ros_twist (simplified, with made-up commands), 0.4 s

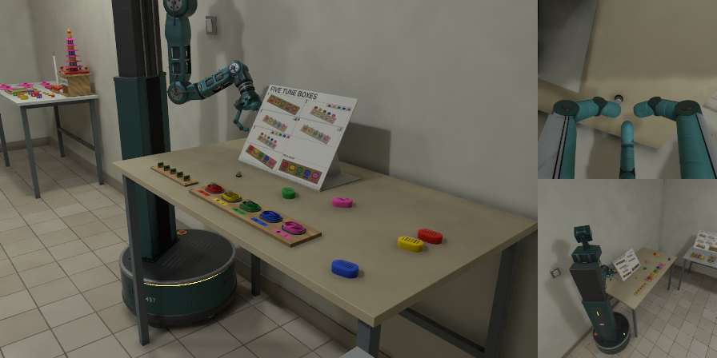R 375 -28 73, 6 5 -100, -76 65 -1, 22, tips 0 -19 136, 16 9 137, -17 10 136. Base. Camera 970 -1752 495, -28 91 -32, 96 29 0

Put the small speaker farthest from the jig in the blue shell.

twist: {linear: {x: 0.048, y: 0.037, z: -0.059}, angular: {x: -0.14, y: 0.12, z: 0.42}}
gripper: {position: 0.022}
thumb: {thumb_x: 0.000, thumb_y: 0.000, thumb_z: 0.000}
index: {index_x: 0.000, index_y: 0.000, index_z: 0.000}
middle: {middle_x: 0.000, middle_y: 0.000, middle_z: 0.000}
cmd_vel: {linear: {x: 0.000, y: 0.000}, angular: {z: 0.000}}
